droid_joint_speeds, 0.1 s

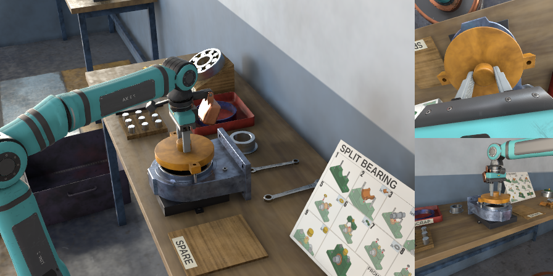R joints -10 -13 106 0 87 24, 520 78 169, 0 0 -100, 25 97 0, 43. Camera -221 -1222 1054, 46 73 -50, 83 -56 -5

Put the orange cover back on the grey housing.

[0.00, 0.00, 0.05, 0.00, -0.05, 0.00, 0.70]
